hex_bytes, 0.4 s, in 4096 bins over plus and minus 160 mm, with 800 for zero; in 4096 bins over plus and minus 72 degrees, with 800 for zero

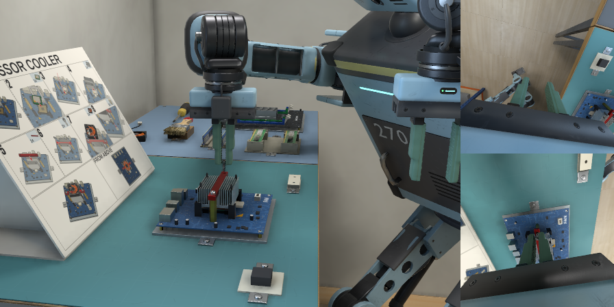R -10 255 863, 1 100 -1, 100 -1 -9, 8. L 261 200 619, 0 100 0, -99 0 16, 34. Base. Camera 348, 0 28 96, 100 -1 0

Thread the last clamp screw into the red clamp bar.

8008018538008007F2FF6800800800800800800B11800800800
